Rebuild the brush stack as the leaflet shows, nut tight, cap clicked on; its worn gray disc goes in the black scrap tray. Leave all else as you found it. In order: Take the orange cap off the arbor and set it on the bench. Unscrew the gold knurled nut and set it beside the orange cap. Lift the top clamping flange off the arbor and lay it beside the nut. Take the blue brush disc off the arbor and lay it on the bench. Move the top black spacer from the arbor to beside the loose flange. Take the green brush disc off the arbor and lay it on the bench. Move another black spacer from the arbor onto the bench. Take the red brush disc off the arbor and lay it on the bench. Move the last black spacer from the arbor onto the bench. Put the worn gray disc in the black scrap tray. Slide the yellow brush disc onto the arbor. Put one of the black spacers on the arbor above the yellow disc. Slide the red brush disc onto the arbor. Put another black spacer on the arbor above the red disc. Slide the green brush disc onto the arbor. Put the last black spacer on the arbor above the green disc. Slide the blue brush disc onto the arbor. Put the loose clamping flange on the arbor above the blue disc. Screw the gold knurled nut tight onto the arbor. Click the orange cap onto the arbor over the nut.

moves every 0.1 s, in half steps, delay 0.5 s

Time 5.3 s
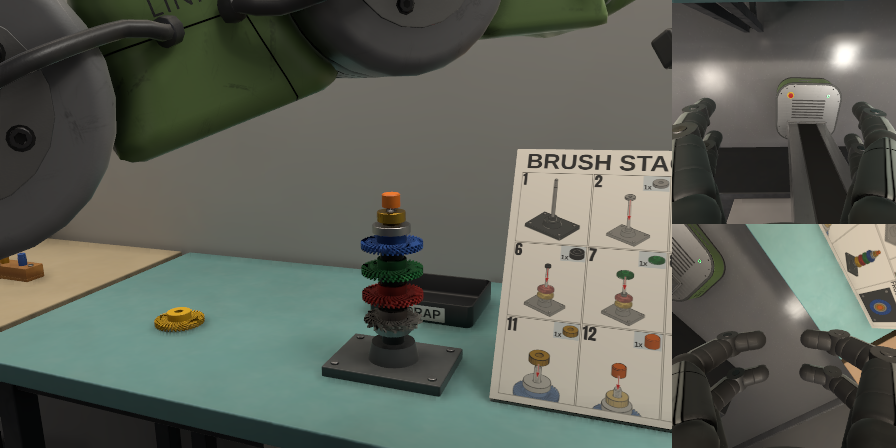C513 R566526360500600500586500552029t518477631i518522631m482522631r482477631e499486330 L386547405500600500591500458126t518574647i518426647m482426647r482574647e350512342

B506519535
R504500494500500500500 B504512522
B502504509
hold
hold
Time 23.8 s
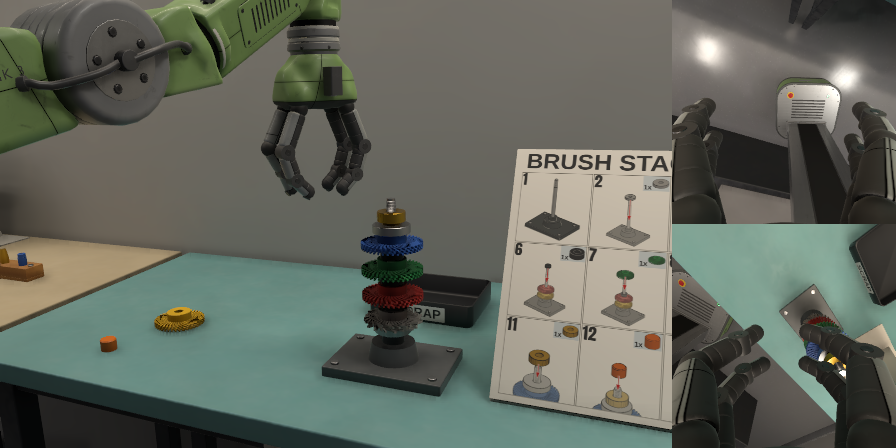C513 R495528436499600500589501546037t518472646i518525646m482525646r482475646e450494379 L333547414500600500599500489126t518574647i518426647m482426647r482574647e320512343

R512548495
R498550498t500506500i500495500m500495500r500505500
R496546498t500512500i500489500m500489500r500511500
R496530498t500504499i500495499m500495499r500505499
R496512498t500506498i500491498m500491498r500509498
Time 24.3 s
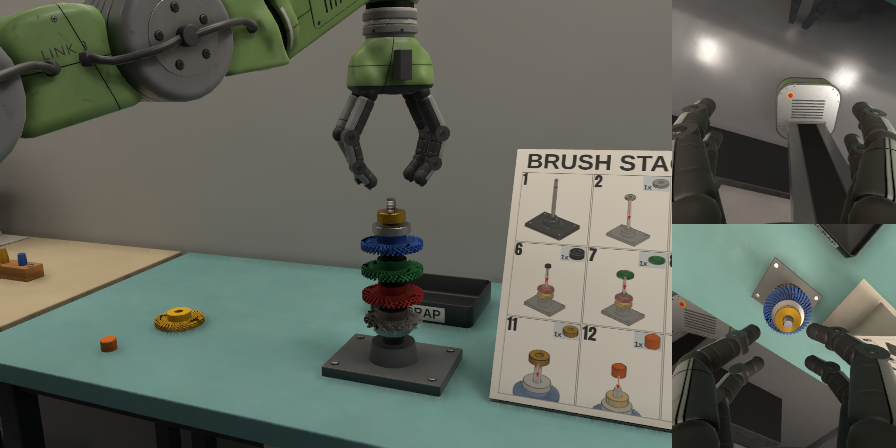C513 R514526431499600499598501522044t518470647i518530647m482530646r482470647e462490381 L333547414500600500599500489126t518574647i518426647m482426647r482574647e320512343

Rt500506497i500492497m500493497r500508497
Rt500510497i500488497m500489497r500511497
Rt500511498i500488497m500491498r500509498
Rt500511497i500487496m500493498r500507498
Rt500512496i500486495m500495498r500505498
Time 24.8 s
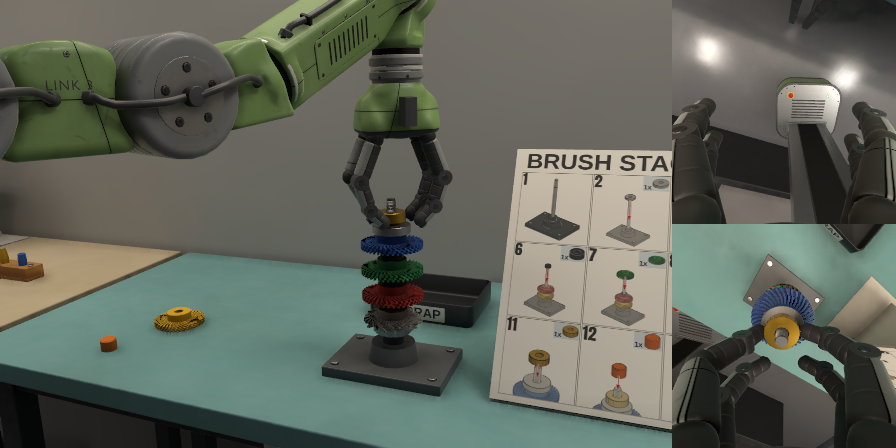C513 R515538431500600500598500521031t518476647i518523646m482522646r482478646e463501380 L333547414500600500599500489126t518574647i518426647m482426647r482574647e320512343

R504500498500474500500t500513496i500485495m500496499r500504499
R510500503500428500500t500514495i500483494m500496498r500504498
R514498505500398500500i500482493m500496498r500504498
R513498509500390500500t500515495i500481493m500496498r500504498
R509498511500388498500t500516494i500479492m500495498r500505498
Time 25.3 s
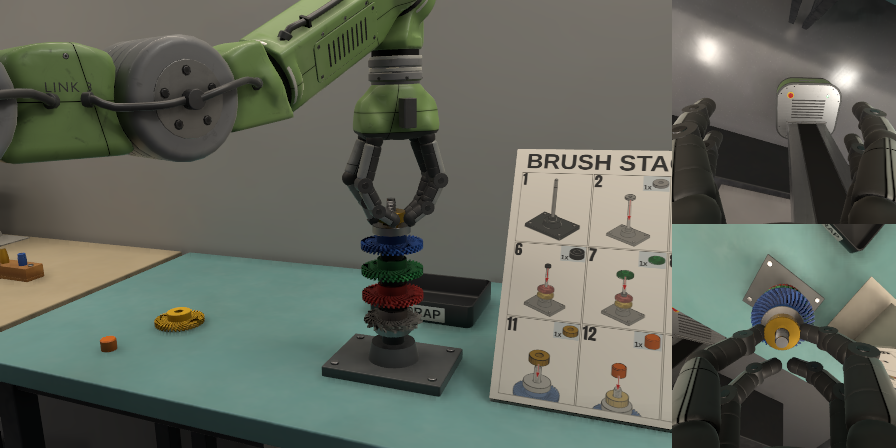C513 R515538431500600500598500521028t519477646i518521646m482510642r482491642e463501380 L333547414500600500599500489126t518574647i518426647m482426647r482574647e320512343

R505498512502388498500t499517494i500479492m500494498r500506498
R503498514502388500500t499518494i500477491m500493497r500507497
R499498514500388500500t500518493i500476490m500492496r500508496
R497498514500388498500t500519492i500474489m500491495r500509495
R493498514502386500500i500472488m500490495r500510495
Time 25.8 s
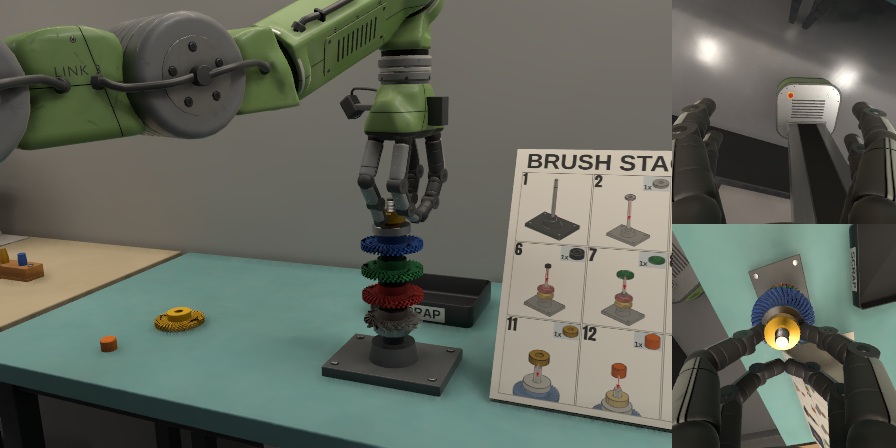C513 R518538433500600500546500589027t519478646i518521646m482506641r482494641e465496382 L333547414500600500599500489126t518574647i518426647m482426647r482574647e320512343

R489498511502388500500t500520492i500471487m500489494r500511494
R487498509500388498500i500470486m500488494r500512494
R486498505500388498500t500521491i500468485m500487493r500513493e490496503
R484498501500388500500e490504501
R482498499500388500500t499522491i500466484m500485492r500515492e490504497
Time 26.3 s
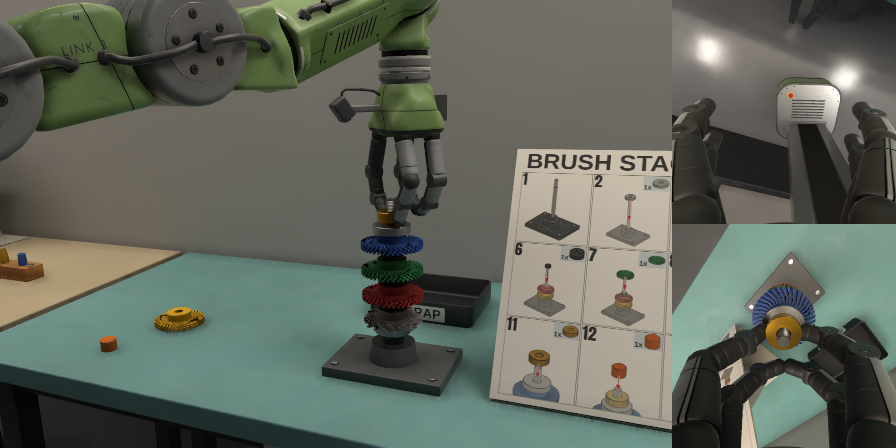C513 R518538437500600500454500589026t519479646i518521646m482506641r482494641e465491383 L333547414500600500599500489126t518574647i518426647m482426647r482574647e320512343

R484498495500388500500t499523490i500465482m500484491r500516491e488504495
R485498491500386500500t500524489i500464481m500483490r500517490e488504493
R485498487500386500500i500463481m500482490r500518490e489506491
R489498485500388500500t501525488i500462480m500481489r500519489e491506489
R491498483500388500500t500526488i500461479m500480488r500520488e491500487 Le500502502
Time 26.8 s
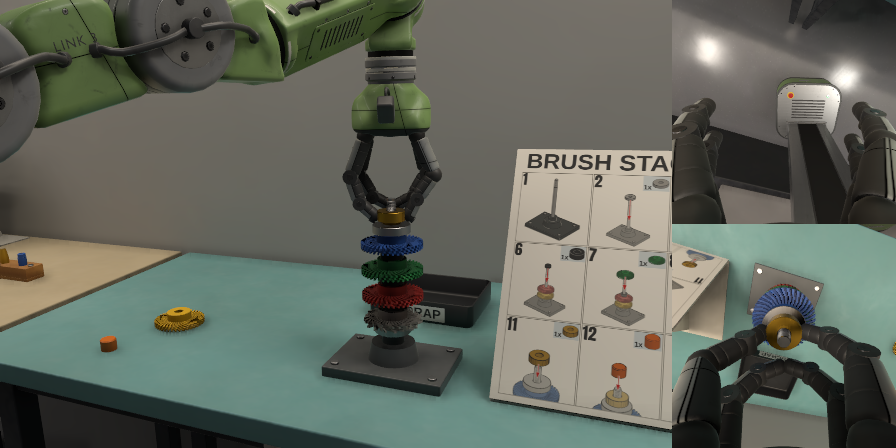C513 R514538440500600500400500502026t519479646i518521646m482505640r482495641e463488384 L333547414500600500599500489126t518574647i518426647m482426647r482574647e320512343

R495498480500388500500t500526487i500460477r500521487e493502487
R499498480500388502500t500527487i500459477m500479487
R503498480500388500500t500528486i500458476m500478486r500522486e499502490
R505498480500388500500t500529485i500458475m500477485r500523485e501510490
R509498483500388500500t500530485i500457474m500476484r500524484e503506492
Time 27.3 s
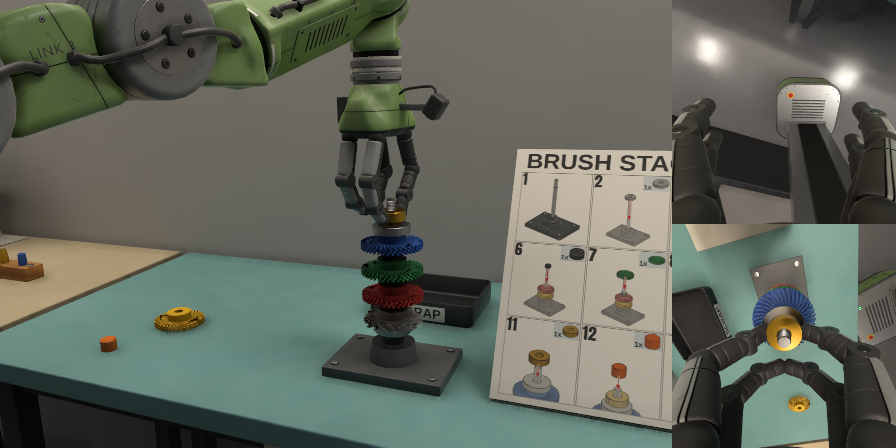C513 R510538437500600500450500413025t519480646i518521646m482505640r482495641e459489382 L333547414500600500599500489126t518574647i518426647m482426647r482574647e320512343

R513498485500388500500t500531484i500456473m500475483r500525483e505496492
R511498487500408500500t500516494i500475490m500487493r500514493
R509498493500446500500t501500500i500499500m500500501r500501500
R502500498500504500500t500499500i500501500m500501500r500499500
R492500503500568500500t500499500i500502500m500501500r500499500
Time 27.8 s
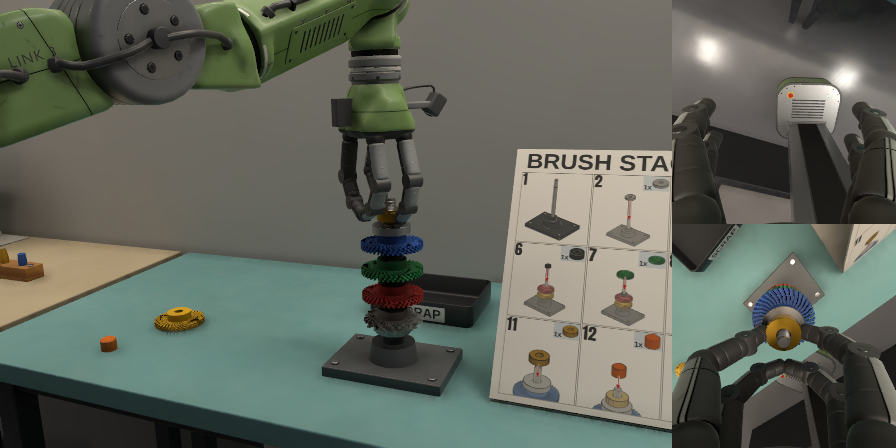C513 R510537433500600500551500414025t518480646i518521645m482505640r482495640e458490379 L333547414500600500599500489126t518574647i518426647m482426647r482574647e320512343

R487500509500608500500t500500499i500502500m500501499r500499499
R489498513500618500500t500499499i500503500m500502499r500498499
R491496515500618500500t500493500i500508501m500515503r500485503
R495496516500618500500t500492501m500518505r500482505
R499498516500618500500t500496501m500517505r500483505
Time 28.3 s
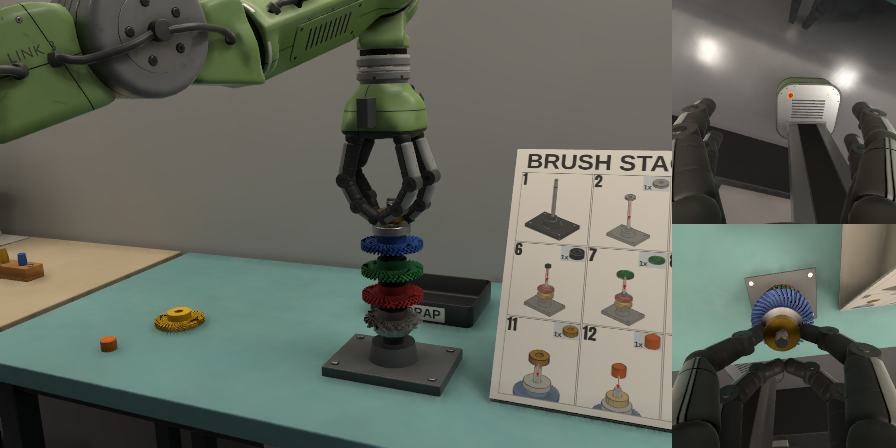C513 R512537431500600500582500443029t518476646i518522646m482507641r482493641e458489377 L333547414500600500599500489126t518574647i518426647m482426647r482574647e320512343

R503498514500618500500i500501500r500490502
R507498513500618500500m500506501r500494501e511508517
R509498511500618498500e511498513
R511498509498618498500e511498513
R514496505500618500500e515498511
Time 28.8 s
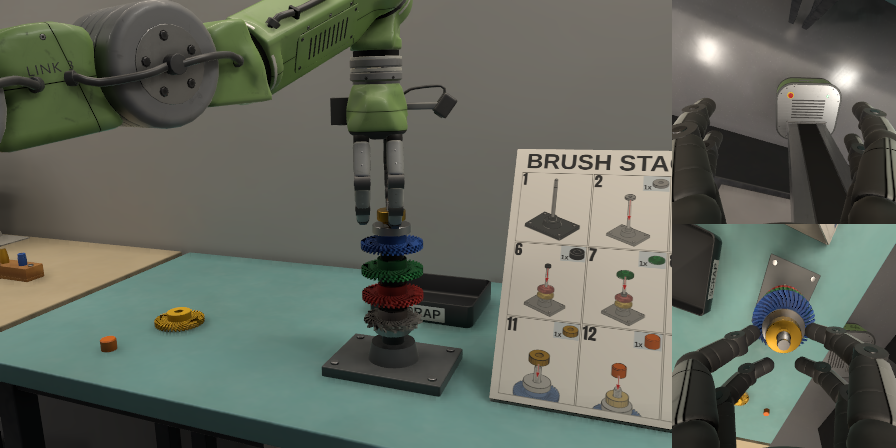C513 R510538436500600500485500401044t518469647i518529647m482521645r482479645e459495381 L333547414500600500599500489126t518574647i518426647m482426647r482574647e320512343

R516498501500618500500e516504507
R516498495500618498500e514504505
R515496491500618498500e510504501
R513496489500618500500e510502499
R509498487500618500500e504500496
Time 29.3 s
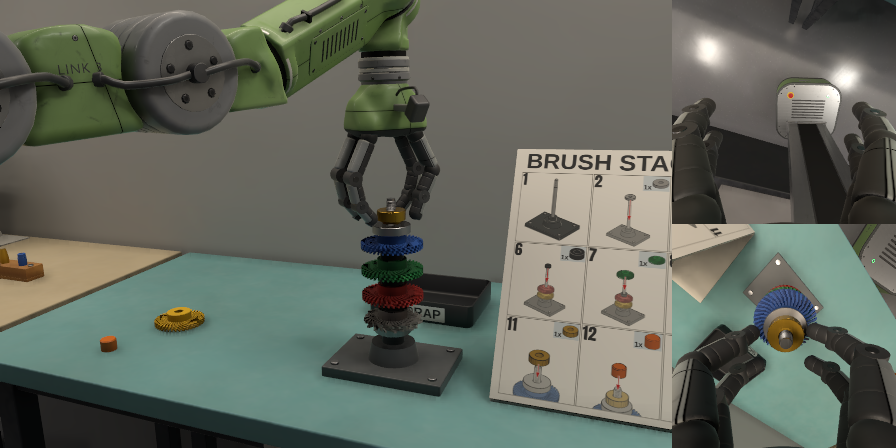C513 R513538439500600499404500470044t518469647i518530647m482529646r482471646e462496385 L333547414500600501599500489126t518574647i518426647m482426647r482574647e320512343

R507498484500616500500e501500492
R503498482500616500500e499500490
R499498480500618500500e497502488
R497498480500618498500e497504488
R493498481500618500500
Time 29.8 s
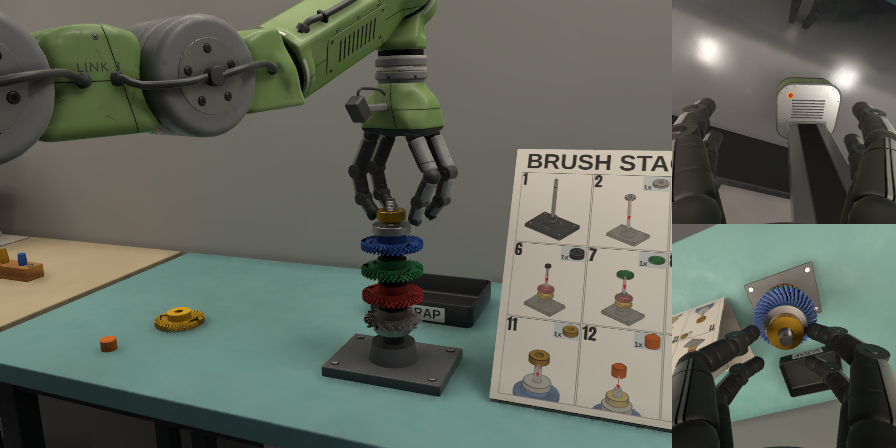C513 R517538438500600500432500573044t518469647i518530647m482529646r482471646e466497386 L333547414500600500599500489126t518574647i518426647m482426647r482574647e320512343

R489498483500618500500t500506500i500495500m500495500r500505500
R485498485500618500500t500512500i500489500m500489500r500511500
R487498489500592500500t500505499i500493499m500493499r500507499
R492498493500544500500t501518493i500474490m500474490r500526490
Rt501532484i500458475m500459476r500541476
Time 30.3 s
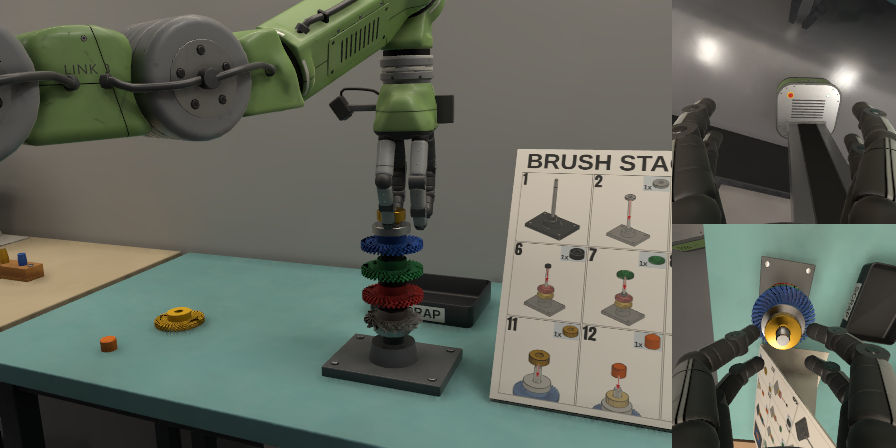C513 R518538433500600500536500593044t518469647i518530647m482529646r482471646e465497382 L333547414500600500599500489126t518574647i518426647m482426647r482574647e320512343

Rt501541475i500449462m500454465r500546465e492458495
Ri500450463m500467475r500533475e492456495
R496496504500498500500t500542474i500449462m500466474r500535474
Ri500450463
R497494508500472500500t500536481i500455471m500471481r500530480
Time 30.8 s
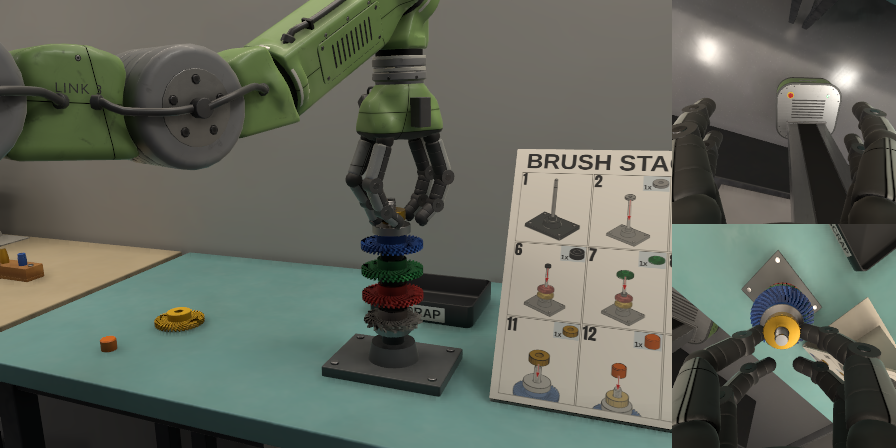C513 R516538431500600500591500543027t518477646i518521645m482509641r482491641e464503381 L333547414500600500599500489126t518574647i518426647m482426647r482574647e320512343

R503494514500426500500t500532484i500459476m500474485r500525484
R505494518502392502500t500529487i500462479m500477487r500522487
R503496520502382502500t500527488i500464481m500480488r500520488
R498496522502380500500t500525489i500465482m500481489r500519489
R492496522502380500500t500525489i501467483m500483490r500517490
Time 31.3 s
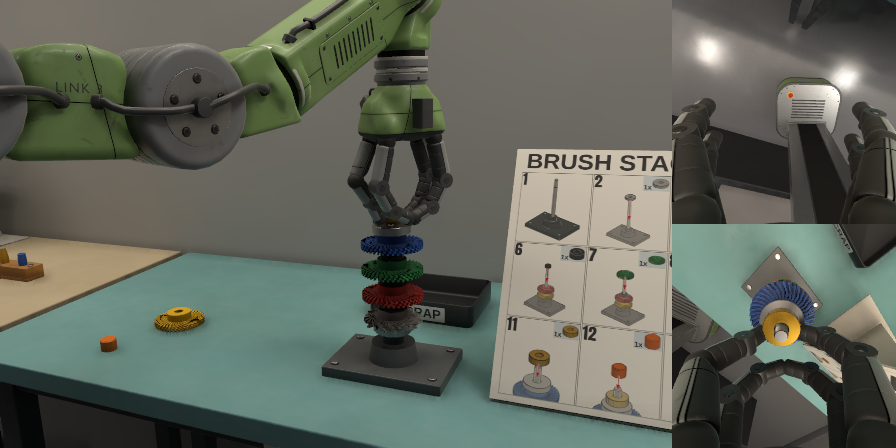C513 R517538430500600500589500545022t518480645i518518644m482505639r482496640e464503381 L333546414500600501599500489126t518574647i518426647m482426647r482574647e320512343

R487496519502380500500t501524490i501468484m500484491r500516491
R483496515500380502500t501523490
R481496513500380502500i500469485m500485492r500515492
R477496508500380500500t501522491
R476496502502380500500
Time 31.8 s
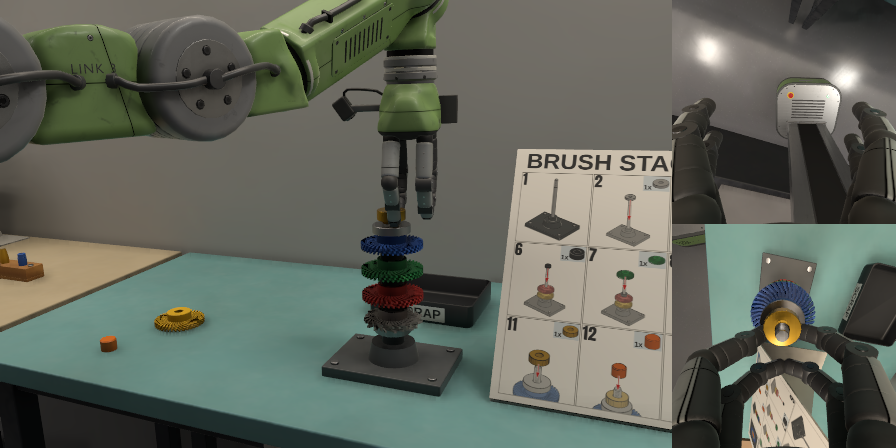C513 R520538435500600500500500600023t518480646i518519645m482505641r482495641e466496383 L333547414500600500599500489126t518574647i518426647m482426647r482574647e320512343

R476496498500380500500
R476496494500380500500m500486492
R479496491500382500500i501470486r500514492
R483496485500382500500e488492493
R485496483500382500500e490500493
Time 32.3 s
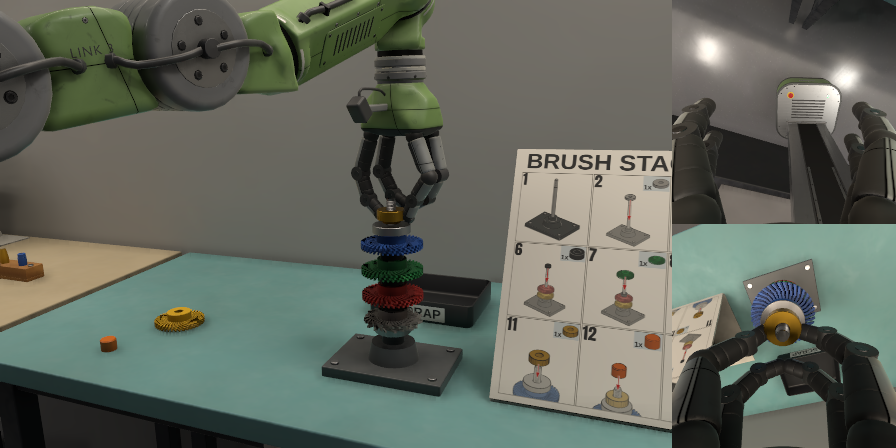C513 R517537440500600500416500554024t518479646i518519645m482505641r482495641e464491385 L333547414500600500599500489126t518574647i518426647m482426647r482574647e320512343

R489496479498380500500t500521491i501470486m500487493r500513493e492504493
R496496478498380498500e491502491
R500496478500380498500t500520492i501471487m500488494e493500489
R506496478500380500500i501471487r500512494e497502488
R509496479500380500500t501519492i501472487e499496490 Le500502502
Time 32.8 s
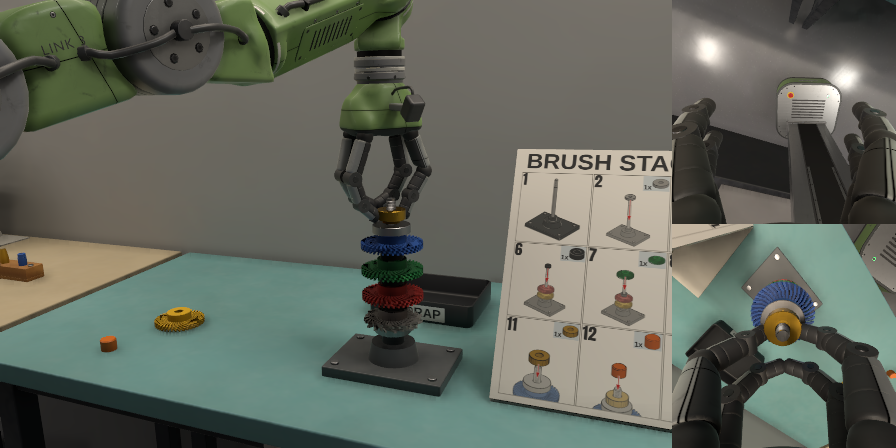C513 R511537440499600501414500449024t518480646i518519646m482505641r482495641e460488383 L332547414500600500599500489126t518574647i518426647m482426647r482574647e319512343

R513496481502380498500m500489494r500511494e501498490
R517496485502380498500t501518493i501473488m500490495e503502492
R521496489500380498500t501517493r500510495
R518496495500402498500t500509497i500486496m500495498r500505498
R514496503502442500500t500501500i500500501m500499500r500501500
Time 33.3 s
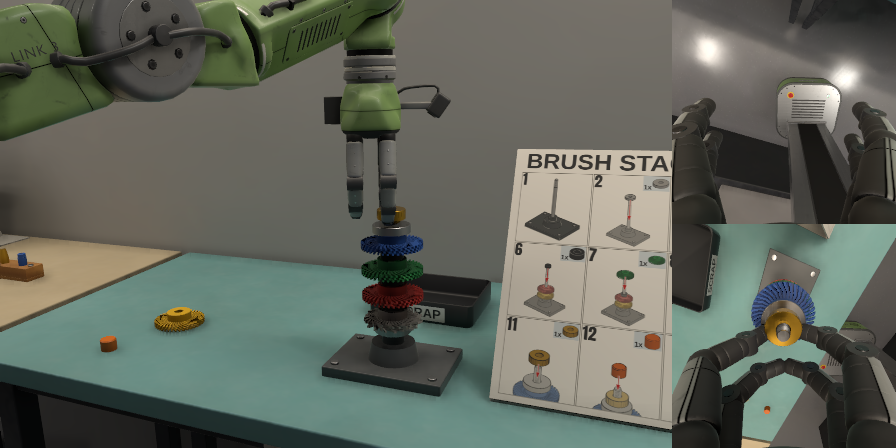C513 R508537434499600499518500402024t517480646i518520646m482505641r482495641e458490379 L332547414500600500599500489126t518574647i518426647m482426647r482574647e320512343

R505496508502500500500t500499500i500501500m500501500r500499500
R495498514500564498500i500501500m500501500r500499500
R489498515500604498500t501500499i500500499m500502500r500498500
R487498515500616500500t500499499i500501499m500502500r500498500
R489496513500618500500t500492500i500507499m500515502r500485502
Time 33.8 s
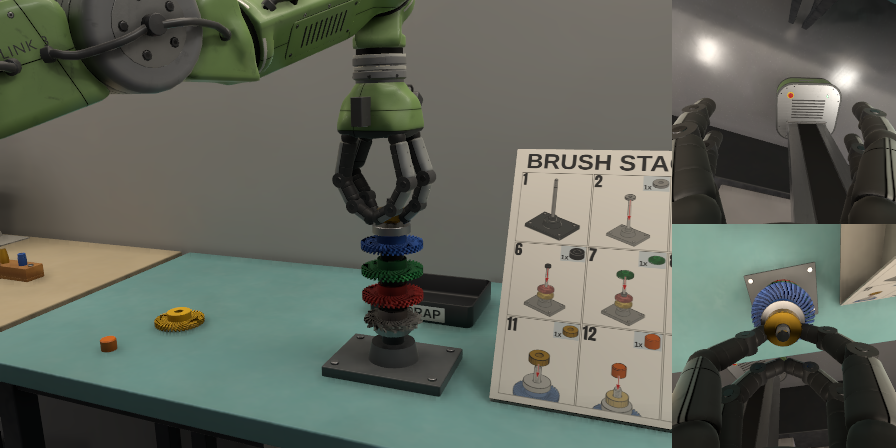C513 R511537430500600499586500450025t517479646i518520646m482506642r482494642e458488377 L333546413500600501599500489126t518574647i518426647m482426647r482574647e320512343

R493496514500618498500t501493500i500508499m500518503r500482503
R499498514500618498500i500508500m500516504r500483504
R503498516500618500500i500502500m500510502
R507498515500618500500i500498500m500505501r500495501
R509498511500616500500m500503501e513504513
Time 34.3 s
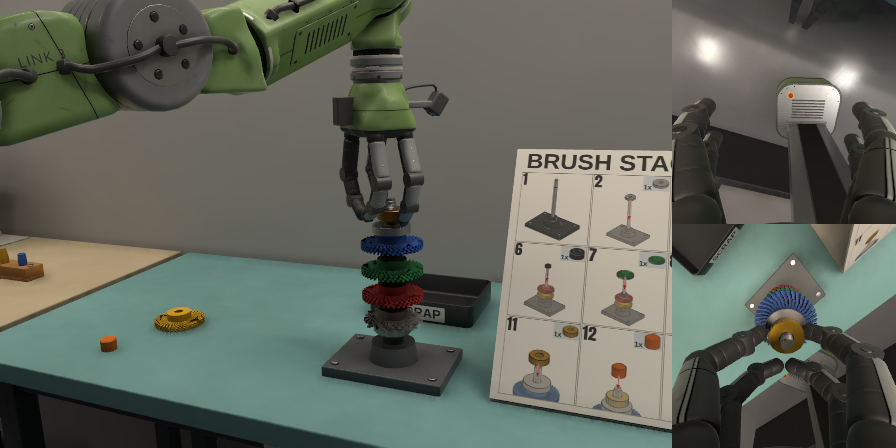C513 R510537435500600499530500404033t517476646i518526647m482509642r482491642e458491379 L333547414500600500599500489126t518574647i518426647m482426647r482574647e320512343

R512498507500618500500r500498500e511500511
R514498503500618498500e511498509
R516496501500618498500e512500507
R516496497500618498500t500500501
R515498493500618500500e510502501
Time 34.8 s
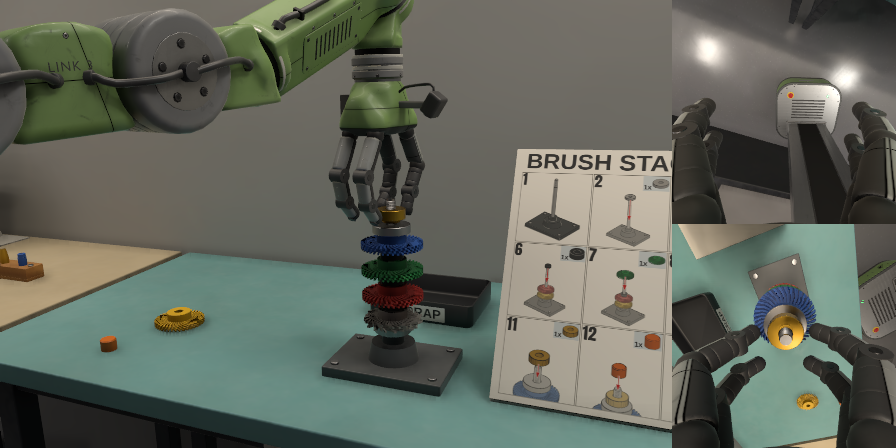C513 R511537439500600499427499432045t519470646i518531646m482528646r482472646e461496384 L333547414500600500599500489126t518574647i518426647m482426647r482574647e320512343

R513498489500618500500e508498497
R511498485500618500500e504502494
R507498482500618498500e503504492
R503496482500618498500e501502490
R499498480500618500500e501502490
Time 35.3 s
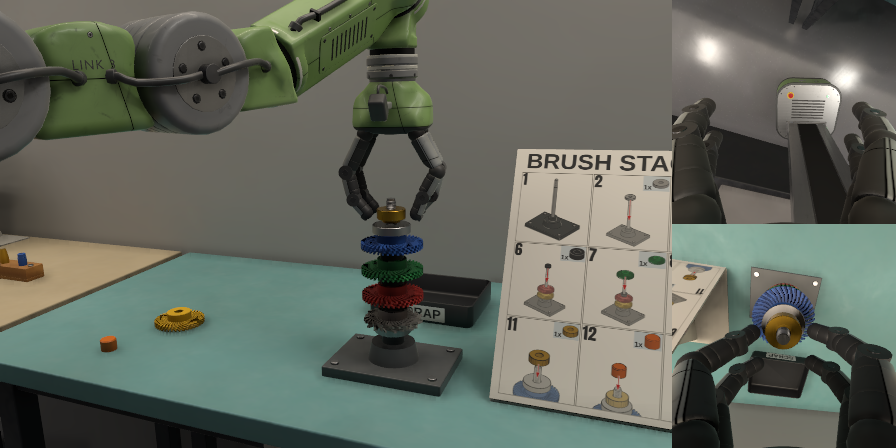C513 R515537440500600500407500536044t519470647i518530646m482530647r482470646e464497386 L333546414500600500599500489126t518574647i518426647m482426647r482574647e320512343

R497498482500618500500e497500488
R493498481500618500500
R489498483500618500500t500506500i500495501m500494500r500505501
R485498485500618500500t500512500i500490501m500489500r500511501
R487498489500590500500t500506500i500489500r500511500
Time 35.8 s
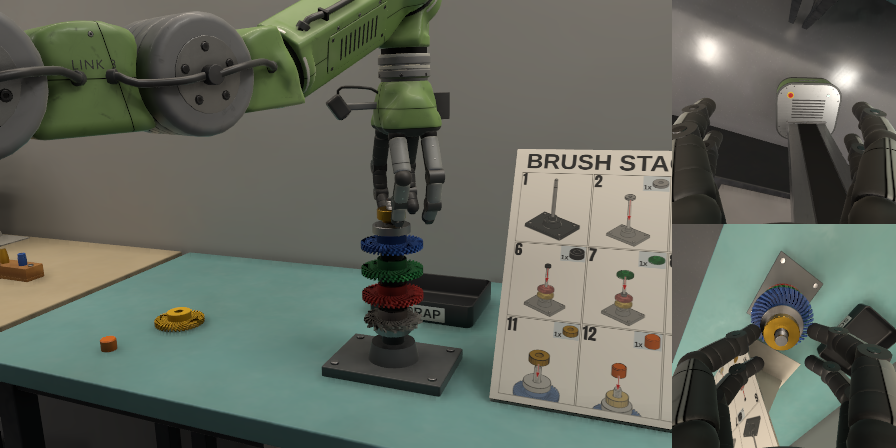C513 R518537436500600500492500600044t519470647i518530646m482530647r482470646e466497384 L333547414500600500599500489126t518574647i518426647m482426647r482574647e320512343

R492498493500542500500t500501500i500494500r500506500
Rt500504499i500498499m500498499r500502499
R498498500t500513496i500487495m500488495r500513495
R498498500500500500500t500522492i500475490m500477490r500524489
Rt500527488i500469485m500472486r500529485
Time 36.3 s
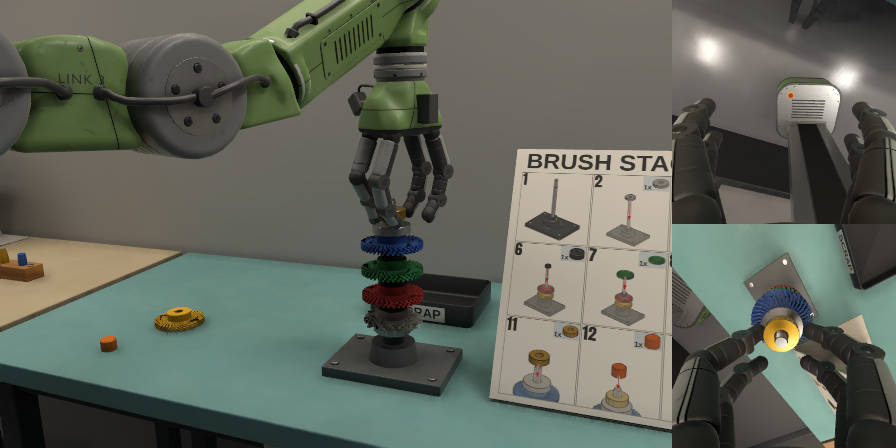C513 R516537432500600500585500552032t518476648i518524647m482523647r482477647e464501382 L333547414500600500599500489126t518574647i518426647m482426647r482574647e320512343

Rm500481490r500519490
R502496502500472500500t500523491i500473488m500487494r500513494
R508496507500426500500t500521492i500474489m500489495r500511495
R509496511500394500500i500475489m500490495r500510495
R509496515502384500500t500520492i500476490m500491495r500509495
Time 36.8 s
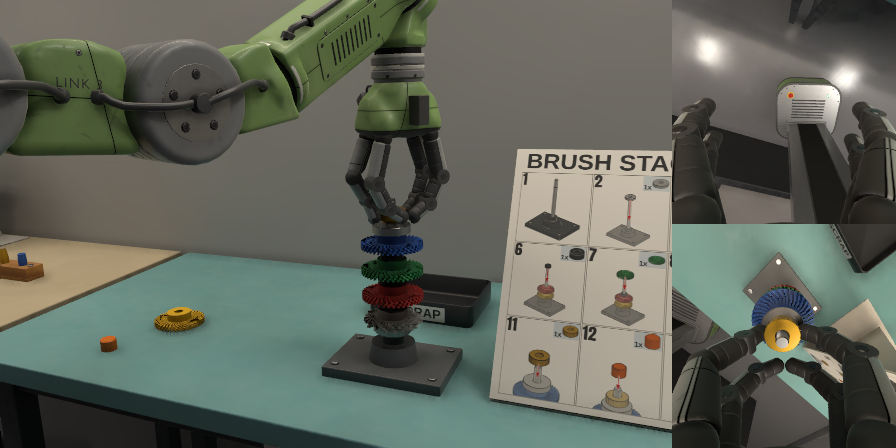C513 R516537431500600500590500543026t518478647i518520646m482506641r482495641e464502381 L333547414500600500599500489126t518574647i518426647m482426647r482574647e320512343

R505496516502382500500t500519493i500477491m500492496r500508496
R501496516502382498500i500479491
R499496518502384498500t500518493
R495496516500384500500m500493497r500507497
R491496515500384500500i500479492
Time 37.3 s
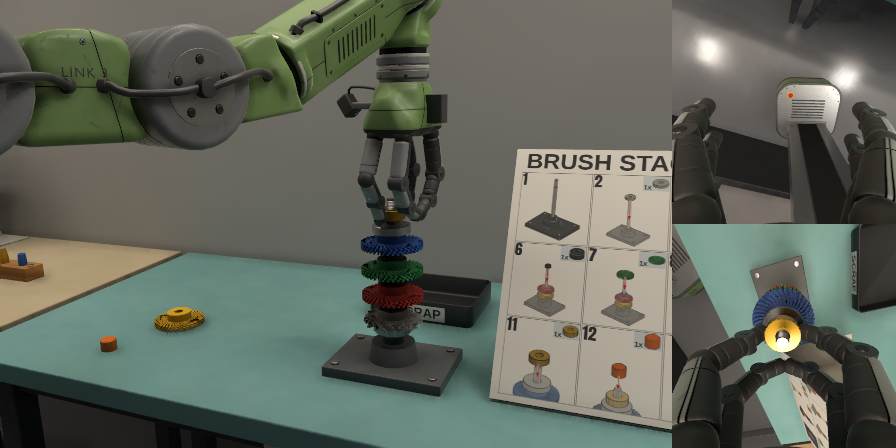C513 R517537433500600500552501586026t518478647i518520646m482506642r482495641e465499382 L333547414500600500599500489126t518574647i518426647m482426647r482574647e320512343

R487496513502384500500
R485496509502382500500
R481496507502382500500
R482496503500384500500
R480496499500384500500
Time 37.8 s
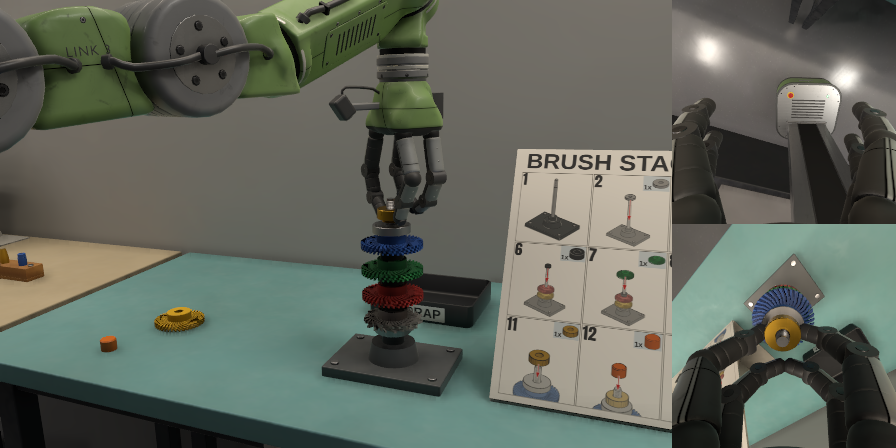C513 R517537438500600499446500584026t519478647i518520646m482506642r482495642e465493384 L333547414500600500599500489126t518574647i518426647m482426647r482574647e320512343

R480496495502384500500t499516494i500479492m500494497r500506497e486496493
R482496493502384500500t499515494e487504491
R485496489500384500500i500479492r500505497e489504491
R487498485500382500500t500514495i500479492m500495498r500505498e489504489
R489498483500382500500e491506487
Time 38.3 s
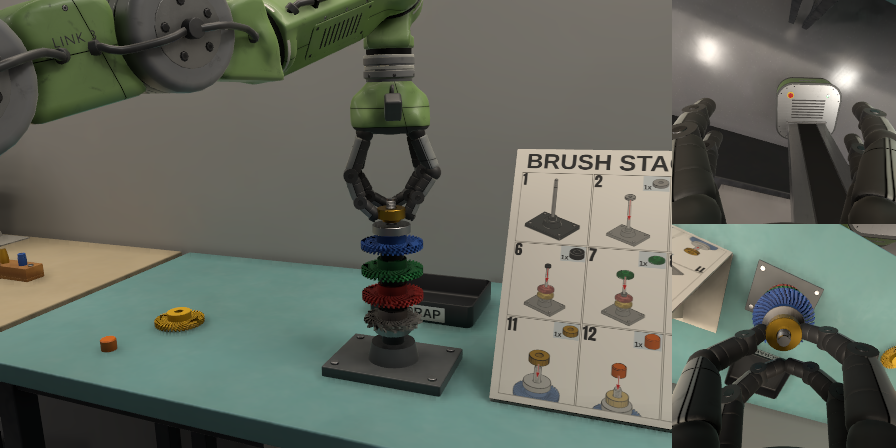C513 R513537439500600500402499479026t519479647i518521646m482506642r482494642e461487384 L333547414500600500599500489126t518574647i518426647m482426647r482574647e320512343

R493496481500384500500t500515495i500477491m500494497r500506497e493506487
R497496480500384500500e495502488
R503498480502382500500t500514495i500478492e497500488
R507498482502384500500t500513495i500480492m500495498r500505498e501500490
R509498485500384500500i500481493m500497498r500503498
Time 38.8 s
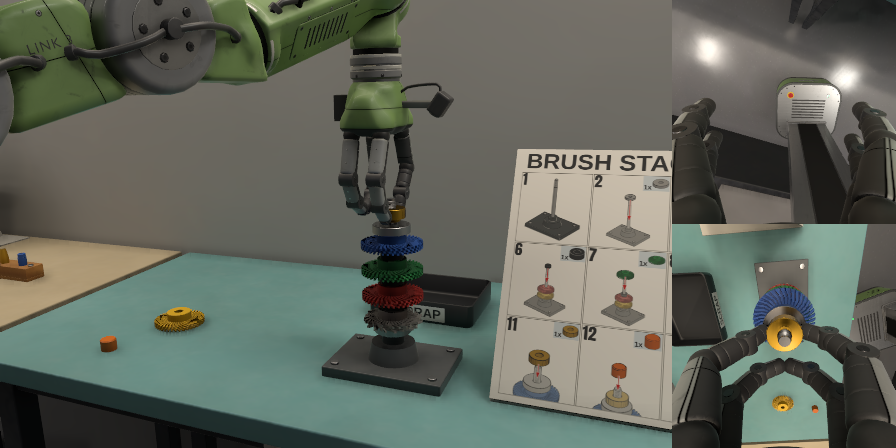C513 R510537437500600500465500406026t518480646i518522646m482506642r482494642e459488381 L333547414500600500599500489126t518574647i518426647m482426647r482574647e320512343

R509498489500406500500t500506498i500490497m500498499r500502499e504494496
R506498494500444500500t500501500i500500501m500499500r500501500
R498498500500502500500t500499500i500501500m500501500r500499500
R490498505500566500500t500499500i500502500m500501500r500499500
R487498509500606500500t500498500i500502500m500502500r500498500
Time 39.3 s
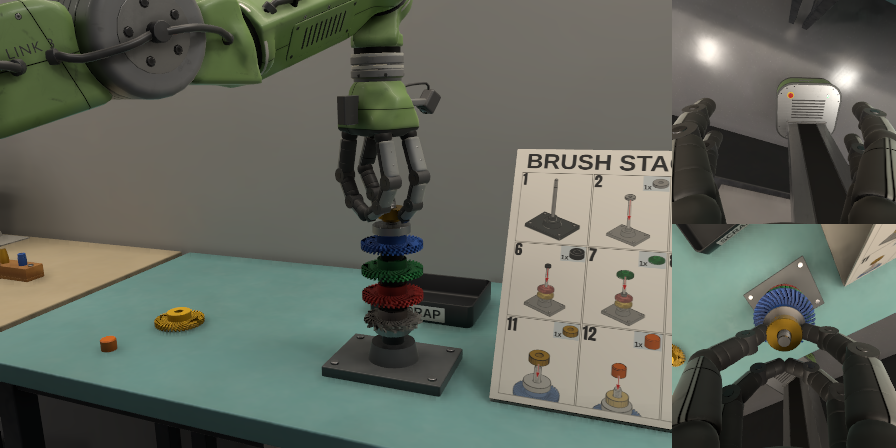C513 R510537432500600500568500426026t518479647i518522646m482506642r482494642e458489378 L333547414500600500599500489126t518574647i518426647m482426647r482574647e320512343

R487498511500618500500t500498499i500502499m500503500r500497500
R491498513500618500500t500493499i500508499m500515502r500485502
R495498516498618500500i500507500m500517504r500482504
R499498516498620500500t500496500i500504500m500516503r500484503
R503498516500618498500m500510502r500490502
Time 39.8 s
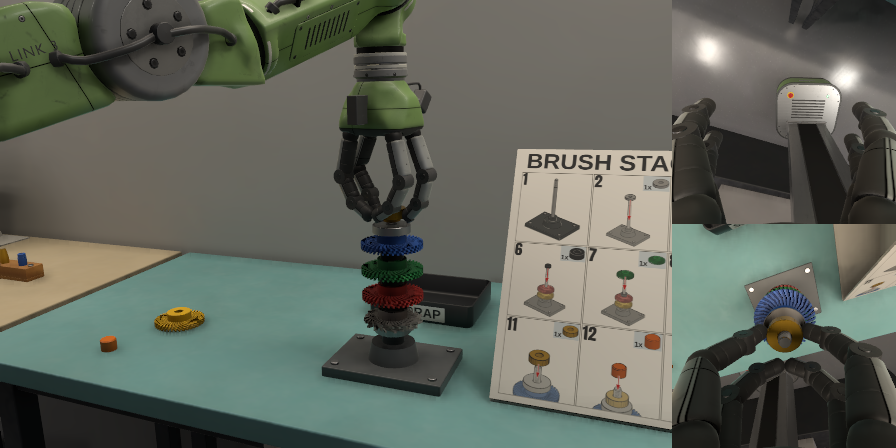C513 R511537433500600500569500427032t518477647i518525647m482508642r482493642e458489378 L333547414500600500599500489126t518574647i518426647m482426647r482574647e320512343

R507498513500618498500i500499500e513510515
R509498511500618500500r500497501e511496513
R512496507500618500500e511496511
R514496505500618498500e513500509
R516498501500616498500
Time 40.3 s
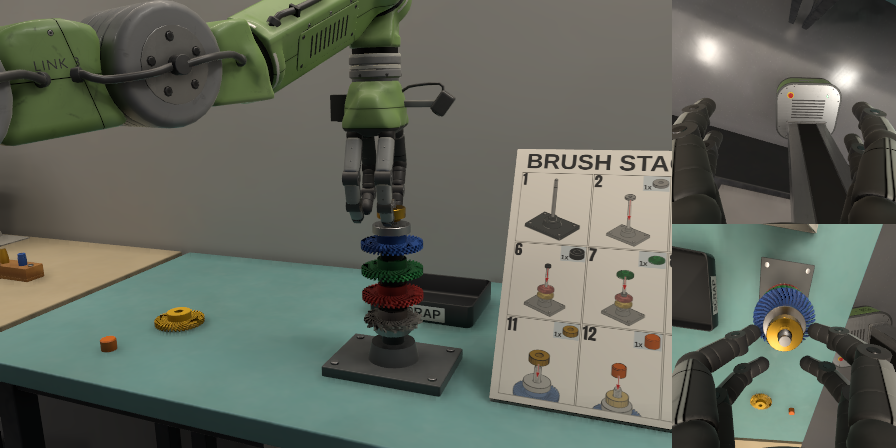C513 R510537437500600499463499407045t518470646i518531646m482526646r482475646e460495382 L333547414500600500599500489126t518574647i518426647m482426647r482574647e320512343

R516496497500616500500e512502505
R515496491500618500500
R513498489500620500500e506500496
R511500487500618498500e502498494
R507498482500618498500e503502492
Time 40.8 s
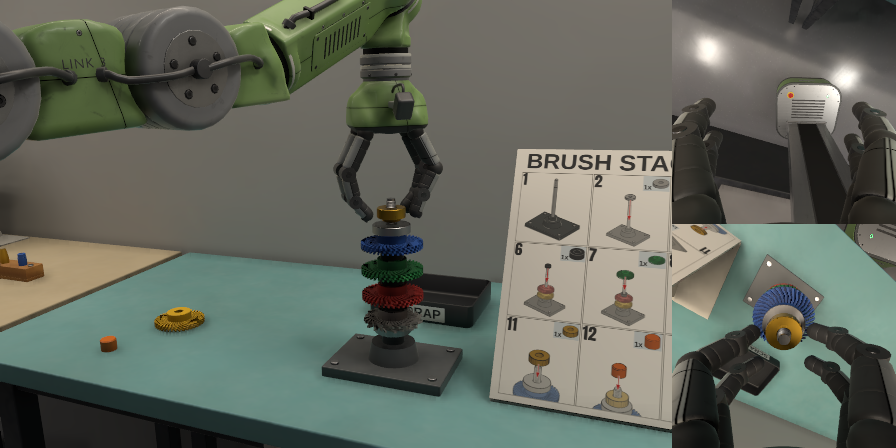C513 R514537440500600500400500503044t518470646i518530646m482529646r482471647e464496386 L333547414500600500599500489126t518574647i518426647m482426647r482574647e320512343

R503498480500618500500e501504490
R501496480500618500500e501502490
R497498482500618500500e497502488
R491498481500618500500
R487496483500618500500t500505500i500495500m500495500r500506500
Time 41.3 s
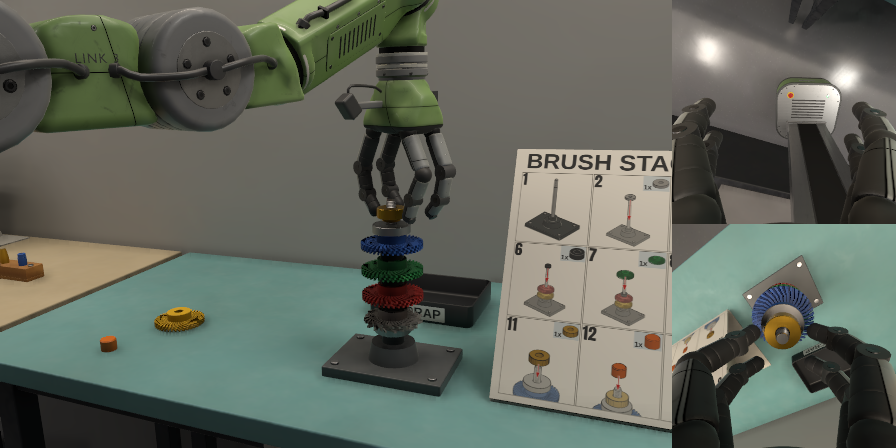C513 R518537437500600500460500591044t518470646i518530646m482529646r482471647e466496385 L333547414500600500599500489126t518574647i518426647m482426647r482574647e320512343

R485500485500616500500t500511500i500489500m500490500r500511500
R489498489500590500500t500502500i500497500m500498500r500503500
R492498493500544500500t500508497i500487496m500487496r500513496
Rt500516494i500478491m500478491r500522491e492462493
Rt500523491i500469486m500469487r500531486e492460495
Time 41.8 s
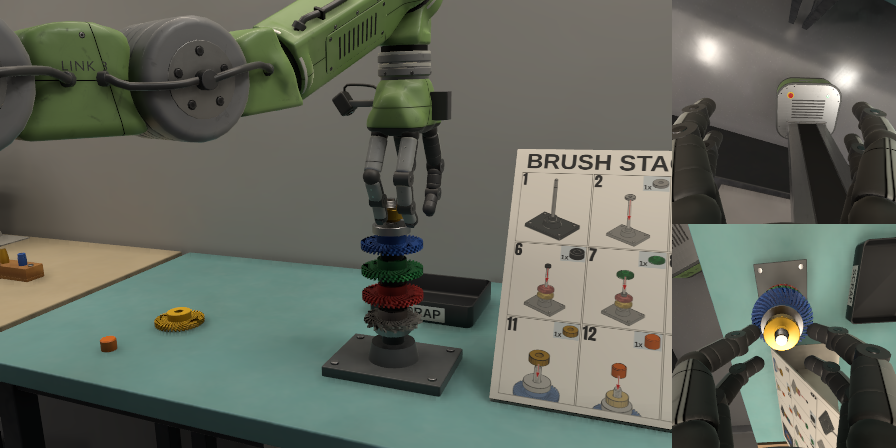C513 R517537433500600500556500583044t518470646i518530646m482529646r482471647e465498382 L333547414500600500599500489126t518574647i518426647m482426647r482574647e320512343

Rm500479491r500522490e492458495
Rt500523491i500470487m500486494e492460495
Re492460495
R496494500m500486493
Ri500470486
